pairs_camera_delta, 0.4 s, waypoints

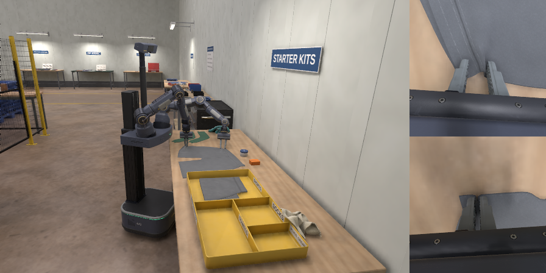R -166 77 2267, -3 96 29, 99 0 11, 6. L 158 93 2229, -11 97 -22, -98 -7 17, 27. Base. Camera 1594, 2 -95 -30

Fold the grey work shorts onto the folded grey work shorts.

R: position x=+6 y=+2 z=+1 rotation rx=+0.1 ry=+0.0 rz=-0.1 grip=+1 | L: position x=-6 y=+0 z=+2 rotation rx=+0.5 ry=+0.2 rz=+0.6 grip=-18 | base forward=+0 left=+0 turn_left=+0.0
